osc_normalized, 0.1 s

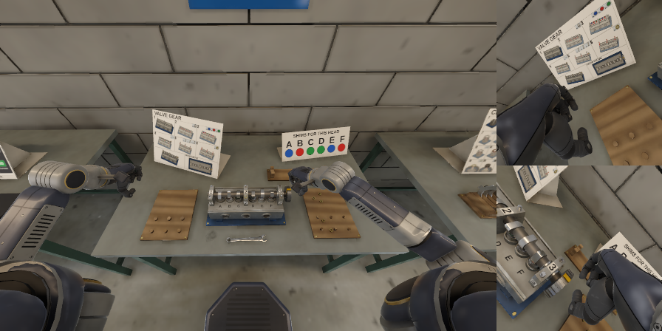R 490 -191 169, 0 0 -100, 94 34 0, 11, tips 17 29 107, 17 65 108, 7 44 74, -10 40 66, -22 39 59. L 447 403 242, 0 0 -100, -100 -1 0, 20, tips 17 -22 106, 17 -72 108, 6 -43 74, -10 -40 66, -22 -39 60. Base. Head 0 49. Camera 111 1 742, 66 0 -75, 0 -100 0

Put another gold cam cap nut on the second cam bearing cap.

[0.019, -0.128, -0.066, 0.000, 0.001, 0.032, 0.77, 0.000, 0.000, 0.000, 0.000, 0.000, 0.000, 0.000, 0.000, 0.000, 0.000, 0.000, 0.000, 0.000, 0.000, 0.000, 0.000, 0.000, 0.000, 0.000, 0.000, 0.000, 0.57, 0.000, 0.000, 0.000, 0.000, 0.000, 0.000, 0.000, 0.000, 0.000, 0.000, 0.000, 0.000, 0.000, 0.000, 0.000, 0.000, 0.000, 0.000, 0.000, 0.000]
